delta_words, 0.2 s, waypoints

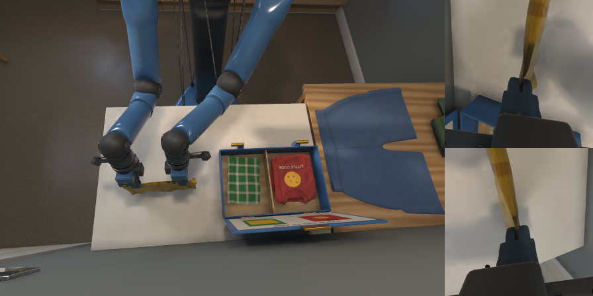R -246 812 128, 2 95 -31, 6 -31 -95, 3. L -84 811 139, 2 95 -32, -6 32 95, 3. Base. Camera 947, 7 95 31, 100 -7 0

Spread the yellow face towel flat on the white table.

R down 6 away 6 tipaway 0 close 3 L down 4 away 6 tipaway 0 close 1 B500500500
